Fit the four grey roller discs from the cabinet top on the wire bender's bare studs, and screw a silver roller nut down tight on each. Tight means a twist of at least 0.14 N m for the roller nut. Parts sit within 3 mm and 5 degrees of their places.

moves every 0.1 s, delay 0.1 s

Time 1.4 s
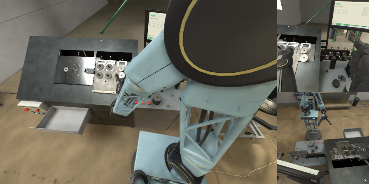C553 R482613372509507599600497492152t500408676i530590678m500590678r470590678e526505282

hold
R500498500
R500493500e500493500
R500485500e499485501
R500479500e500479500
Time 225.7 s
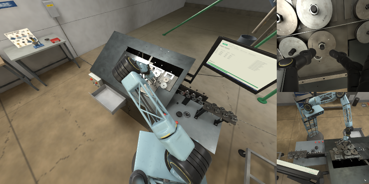C553 R538704460533587538564509424035t500470676i530622660m500528678r470624658e485576346

Rr500503497
Ri500503497r500503497
Rt500497501m500503501r500504497
Rt500482505m500518505r500505496
Rt500459506i500504496m500540505r500504496
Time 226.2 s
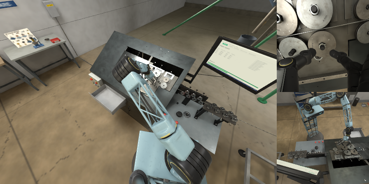C553 R538704461533587537564509423036t500469676i530622660m500529678r470621661e485576346

Rt500446500m500547501
Rt500454495m500543495r500502498
Rt500473494
Rt500488496
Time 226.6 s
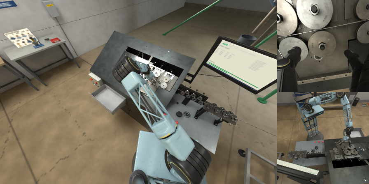C553 R538704461533587537564509423134t500420680i530622659m500578682r470621660e485576346

Rt500494498
Rt500497498
R501495496502499502500t500502499i500503497m500497500r500502498
R502487490506498506500t500506499m500493500
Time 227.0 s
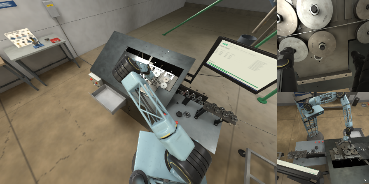C553 R538704461533587537564509423152t500408677i530622659m500590678r470623658e485576346

R506481485509498508500t500509500i500503497m500491500
R510482483508498507500t500510499m500490499r500502498
R512485485507499506500t500510500m500490500
R512486486506499506500t500508500m500490500
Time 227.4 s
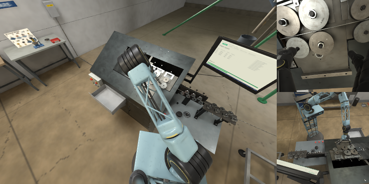C553 R540697456524585548564523427138t500418676i530621660m500579678r470622659e497559344

R515485485506499506500t500506500m500490500
R524483483506501505500t500506500m500489500
R531484482506502504500t500507500m500489500
R534485481505503504500t500508499m500489500e557473493
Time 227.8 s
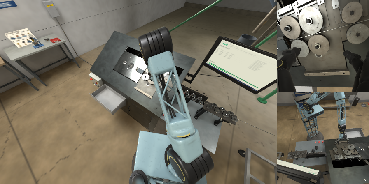C553 R547690449518581556562535430117t500426677i530621660m500566678r470622660e519542342

R541484480504504503500t500508499m500489500e553476491
R545484479504504503500t500508500m500489500e552478488
R550484478505504502500t500508500m500488497e551480486
R555483477505505502500t500509500m500488491
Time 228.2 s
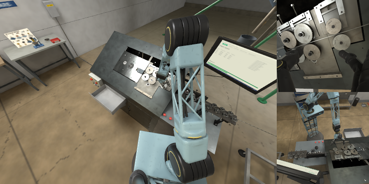C553 R564683441518577561557543430094t500435676i530621660m500553678r470622660e543532338

R557483478504506501500t500510500m500489487
R558484478503506501500t500510500m500490486
R558486479502506500500t500509499m500491490
R559487480502506499500t500509495m500495495e529491484
